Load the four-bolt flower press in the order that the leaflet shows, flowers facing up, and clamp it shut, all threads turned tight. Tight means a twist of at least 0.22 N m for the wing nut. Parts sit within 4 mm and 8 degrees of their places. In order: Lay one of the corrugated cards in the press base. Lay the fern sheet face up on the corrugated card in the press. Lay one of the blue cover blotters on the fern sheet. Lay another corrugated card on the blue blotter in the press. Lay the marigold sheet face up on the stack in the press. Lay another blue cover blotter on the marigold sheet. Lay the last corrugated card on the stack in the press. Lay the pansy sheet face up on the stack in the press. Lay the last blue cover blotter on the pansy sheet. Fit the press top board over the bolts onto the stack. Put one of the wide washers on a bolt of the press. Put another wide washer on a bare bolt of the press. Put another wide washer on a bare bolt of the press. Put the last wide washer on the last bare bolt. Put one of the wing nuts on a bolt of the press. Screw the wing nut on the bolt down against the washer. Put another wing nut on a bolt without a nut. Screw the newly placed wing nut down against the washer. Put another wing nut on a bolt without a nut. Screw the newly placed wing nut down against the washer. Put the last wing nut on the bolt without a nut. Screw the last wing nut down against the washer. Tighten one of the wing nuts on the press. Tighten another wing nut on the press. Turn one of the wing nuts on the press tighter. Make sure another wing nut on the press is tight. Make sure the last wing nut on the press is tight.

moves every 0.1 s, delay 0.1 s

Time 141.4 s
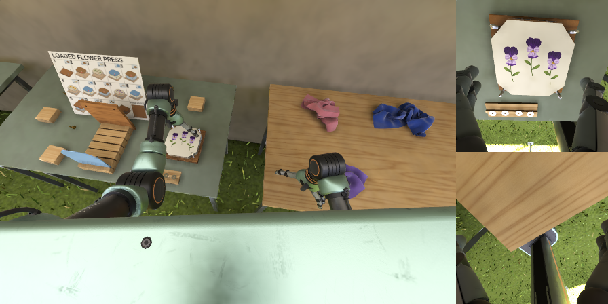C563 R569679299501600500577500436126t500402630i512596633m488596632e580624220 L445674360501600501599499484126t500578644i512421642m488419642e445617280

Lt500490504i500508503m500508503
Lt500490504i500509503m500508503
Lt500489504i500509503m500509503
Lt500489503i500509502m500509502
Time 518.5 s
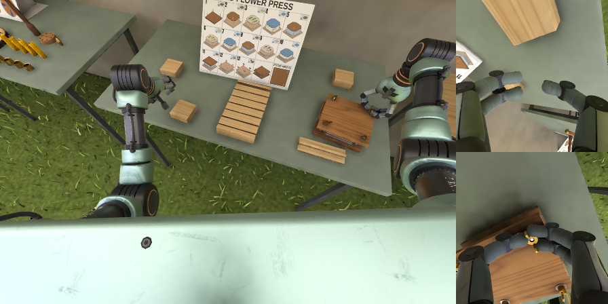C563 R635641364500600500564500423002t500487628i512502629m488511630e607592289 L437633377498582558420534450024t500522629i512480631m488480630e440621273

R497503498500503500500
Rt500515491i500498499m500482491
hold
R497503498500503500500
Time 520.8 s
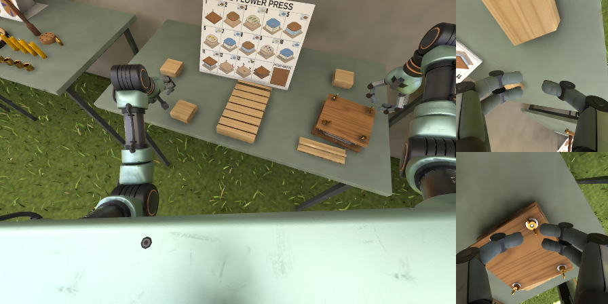C563 R634631363500600500554500416022t500480630i512518631m488520631e608590289 L437633377498582558420534450024t500522629i512480631m488480630e440621272

R498498499500497500500
R492497502500480500500
R485497506500462500500
R482496508500454499500
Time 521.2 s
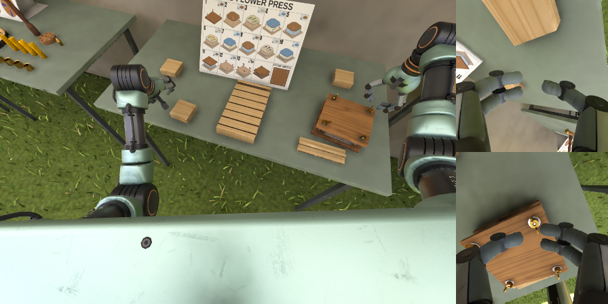C563 R633631363499600500564500423021t500480630i512518631m488519631e608591290 L437633377498582558420534450024t500522629i512480631m488480630e440621272

R483496508500453500500
R483496508500452500500
R482496508500452500500
R483496508501453500500
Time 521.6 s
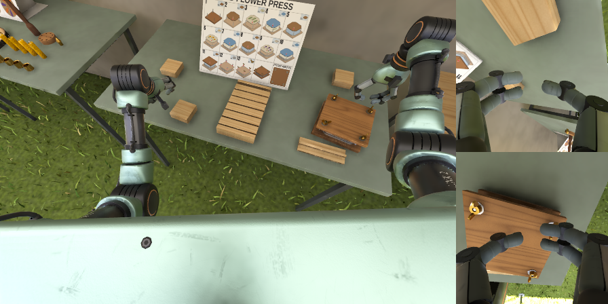C563 R625630368500600500600500491021t500480630i512518631m488518631e603591293 L437633377498582558420534450024t500522629i512480631m488480630e440621272

R483496508501452500500
R483496507500452500500
R483497507500452500500
R484498508500453500500
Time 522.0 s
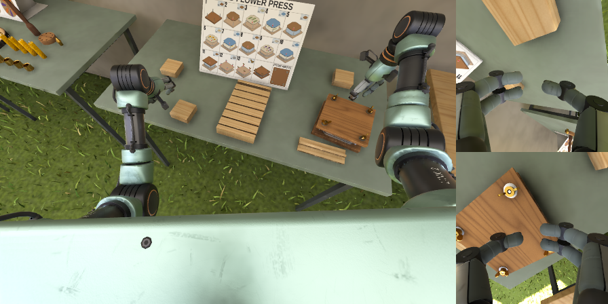C563 R618628371500600500585500552021t500480630i512518631m488518631e598592297 L437633377498582558420534450024t500522629i512480631m488480630e440621272

R483498508500453500500
R484499507500452500500
R484500507500451500500
R486502506500452500500
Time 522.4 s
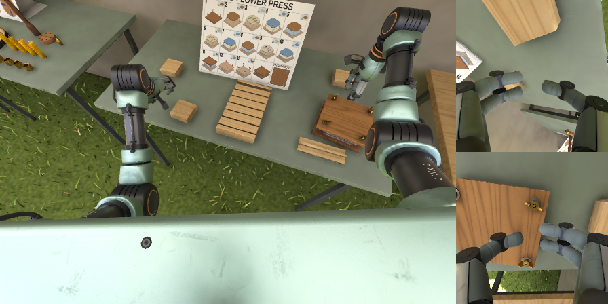C563 R611628375500600500521500598021t500480630i512518631m488518631e594591300 L437633377498582558420534450024t500522629i512480631m488480630e440621272

R487505505500453500500
R488509505500452500500
R491512504500456500500
R494508502500471500500
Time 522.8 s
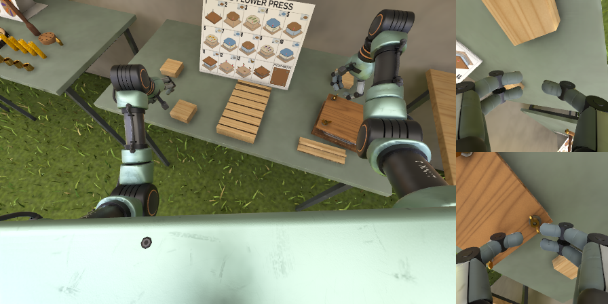C563 R605632378500600500453500588021t500480630i512518631m488518631e589591302 L437633377498582558420534450024t500522629i512480631m488480630e440621272

hold
hold
R500499498
R500500498501499500500
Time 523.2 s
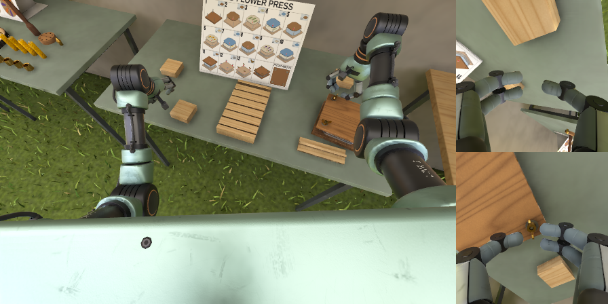C563 R604633379500600500438500579021t500480630i512518631m488518631e588592302 L437633377498582558420534450024t500522629i512480631m488480630e440621272

R500504499501492500500
R500509499500486500500
R499512498500490500500
R499512498
